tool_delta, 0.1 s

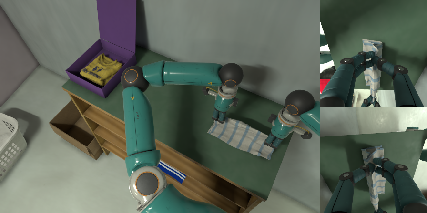R 348 822 388, -1 100 0, -54 0 -84, 0, tips 0 -5 143, 12 6 144, -12 7 145. L 184 816 487, 2 100 -1, 54 0 84, 0, tips 0 4 142, 12 -5 144, -12 -5 144. Base. Camera 1758, -5 83 55, 100 6 0

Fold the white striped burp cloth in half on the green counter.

R500492506499500500500t500522486i500483491m500482491 L500508507501500500501t500479486i500517491m500517491 B500500500
